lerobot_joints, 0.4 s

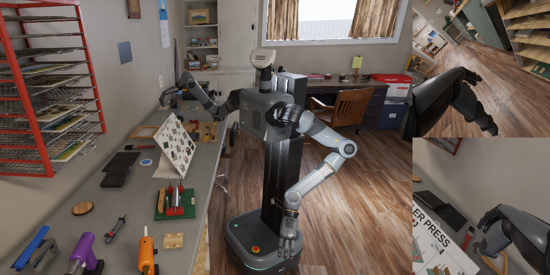R joints -3 50 41 131 46 -97 23, 438 -515 1082, 20 -7 -98, 91 -35 22, 34, tips 17 21 123, 26 72 124, 6 72 124, -15 73 121. L joints -53 37 -9 116 -21 -43 84, 240 435 634, 0 -1 -100, -71 -70 0, 96, tips 17 13 122, 29 -106 123, 6 -107 125, -18 -107 121. Torso joints 602. Base. Camera 902 1078 1568, -38 -83 -41, -90 43 -4
{"right_j1.pos": -2.5, "right_j2.pos": 49.8, "right_j3.pos": 40.5, "right_j4.pos": 131.1, "right_j5.pos": 46.0, "right_j6.pos": -96.7, "right_j7.pos": 22.9, "right_grip.pos": 35, "right_thumb_x.pos": 17.0, "right_thumb_y.pos": 21.5, "right_thumb_z.pos": 123.5, "right_index_x.pos": 25.8, "right_index_y.pos": 71.6, "right_index_z.pos": 124.3, "right_middle_x.pos": 5.6, "right_middle_y.pos": 72.1, "right_middle_z.pos": 124.5, "right_ring_x.pos": -14.9, "right_ring_y.pos": 72.5, "right_ring_z.pos": 121.4, "left_j1.pos": -52.7, "left_j2.pos": 36.8, "left_j3.pos": -9.2, "left_j4.pos": 116.3, "left_j5.pos": -20.8, "left_j6.pos": -42.7, "left_j7.pos": 83.7, "left_grip.pos": 100, "left_thumb_x.pos": 16.9, "left_thumb_y.pos": 12.7, "left_thumb_z.pos": 121.9, "left_index_x.pos": 29.1, "left_index_y.pos": -106.0, "left_index_z.pos": 123.5, "left_middle_x.pos": 5.6, "left_middle_y.pos": -106.9, "left_middle_z.pos": 124.6, "left_ring_x.pos": -18.0, "left_ring_y.pos": -107.0, "left_ring_z.pos": 121.0, "t1.pos": 602.5, "forward.pos": 0.0, "left.pos": 0.0, "turn_left.pos": 0.0}

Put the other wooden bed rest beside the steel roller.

{"right_j1.pos": -11.2, "right_j2.pos": 42.1, "right_j3.pos": 57.1, "right_j4.pos": 128.1, "right_j5.pos": 51.7, "right_j6.pos": -97.1, "right_j7.pos": 7.2, "right_grip.pos": 35, "right_thumb_x.pos": 17.0, "right_thumb_y.pos": 20.9, "right_thumb_z.pos": 123.7, "right_index_x.pos": 25.5, "right_index_y.pos": 71.5, "right_index_z.pos": 124.3, "right_middle_x.pos": 5.6, "right_middle_y.pos": 71.8, "right_middle_z.pos": 124.4, "right_ring_x.pos": -14.6, "right_ring_y.pos": 72.5, "right_ring_z.pos": 121.4, "left_j1.pos": -52.7, "left_j2.pos": 36.8, "left_j3.pos": -9.2, "left_j4.pos": 116.3, "left_j5.pos": -20.8, "left_j6.pos": -42.7, "left_j7.pos": 83.7, "left_grip.pos": 100, "left_thumb_x.pos": 16.9, "left_thumb_y.pos": 12.7, "left_thumb_z.pos": 121.9, "left_index_x.pos": 29.1, "left_index_y.pos": -106.0, "left_index_z.pos": 123.5, "left_middle_x.pos": 5.6, "left_middle_y.pos": -106.9, "left_middle_z.pos": 124.6, "left_ring_x.pos": -18.0, "left_ring_y.pos": -107.0, "left_ring_z.pos": 121.0, "t1.pos": 602.5, "forward.pos": 0.0, "left.pos": -0.1, "turn_left.pos": 0.0}
